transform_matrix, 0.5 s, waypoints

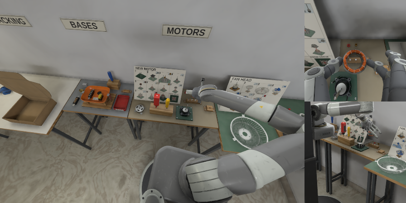R 650 -11 170, 62 5 -78, 7 -100 0, 66, tips 0 -47 174, 30 95 176, 0 42 174, -30 94 176. Base. Camera 9 174 910, 54 14 -83, 26 -97 0
matrix: 0.782 0.072 0.619 0.650 0.054 -0.997 0.047 -0.011 0.621 -0.003 -0.784 0.170; gripper: 0.066; thumb: 0.000 -0.047 0.174; index: 0.030 0.095 0.176; middle: 0.000 0.042 0.174; ring: -0.030 0.094 0.176
base: 0.000 0.000 0.000

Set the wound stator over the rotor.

matrix: 0.784 0.074 0.617 0.556 0.055 -0.997 0.050 0.027 0.619 -0.005 -0.786 0.175; gripper: 0.051; thumb: 0.000 -0.032 0.171; middle: 0.000 0.022 0.170
